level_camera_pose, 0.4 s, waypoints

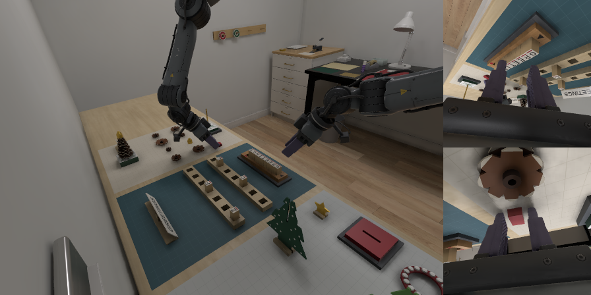R -68 486 827, 53 82 22, -39 0 92, 33. L 183 398 613, -51 82 26, -45 0 -90, 33. Base. Camera 505, -4 52 85, 100 7 0
R483621457553582522461500592033 L546599403449582526455500410033 B500500500

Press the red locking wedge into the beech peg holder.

R483621457553582522462500592000 L546599403449582526455500411033
